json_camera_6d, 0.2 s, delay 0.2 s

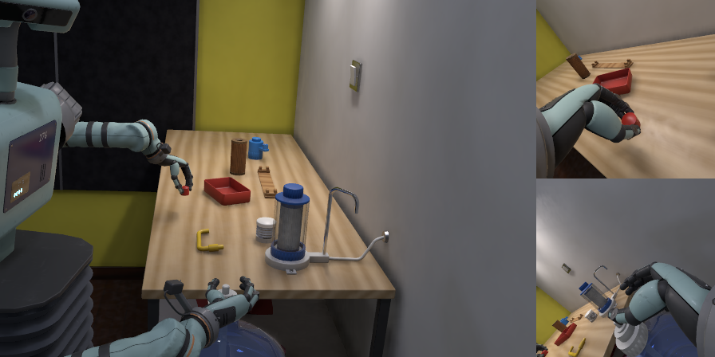R -68 187 1035, -12 -33 94, 99 3 13, 36, tips 13 15 104, 18 63 106, 3 64 105. L -237 28 1657, 27 96 10, -51 23 -83, 17, tips 13 -24 105, 18 -53 106, 3 -53 105. Base. Camera 640, 7 -95 -31
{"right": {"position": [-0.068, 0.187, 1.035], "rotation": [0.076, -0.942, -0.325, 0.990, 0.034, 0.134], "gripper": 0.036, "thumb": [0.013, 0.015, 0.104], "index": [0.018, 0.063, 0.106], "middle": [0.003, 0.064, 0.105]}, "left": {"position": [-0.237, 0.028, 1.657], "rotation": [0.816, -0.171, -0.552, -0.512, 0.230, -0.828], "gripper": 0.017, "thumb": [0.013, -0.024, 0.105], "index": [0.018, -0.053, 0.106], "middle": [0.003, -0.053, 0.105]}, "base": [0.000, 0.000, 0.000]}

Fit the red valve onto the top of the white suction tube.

{"right": {"position": [-0.068, 0.187, 1.035], "rotation": [0.077, -0.942, -0.326, 0.990, 0.034, 0.134], "gripper": 0.036, "thumb": [0.013, 0.015, 0.104], "index": [0.018, 0.063, 0.106], "middle": [0.004, 0.064, 0.105]}, "left": {"position": [-0.187, 0.059, 1.591], "rotation": [0.695, -0.133, -0.707, -0.684, 0.184, -0.706], "gripper": 0.002, "thumb": [0.014, -0.038, 0.101], "index": [0.017, -0.042, 0.102], "middle": [0.003, -0.050, 0.104]}, "base": [0.000, 0.000, 0.000]}
